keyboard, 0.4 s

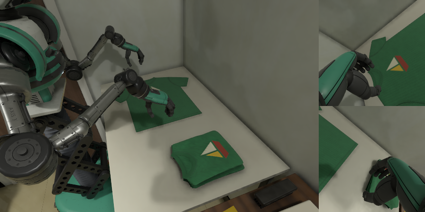R -39 473 557, 0 100 0, 95 0 31, 48, tips 15 16 124, 21 79 126, 4 80 125, -12 80 122, -28 82 109. L -183 447 1003, 0 100 0, -95 0 -32, 48, tips 15 -16 124, 21 -79 125, 4 -80 125, -12 -80 122, -27 -82 109. Base. Camera 1419, -5 62 79, 100 8 0

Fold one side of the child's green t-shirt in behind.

R> a1 f2 w2 z2 L> f2 w1 z2
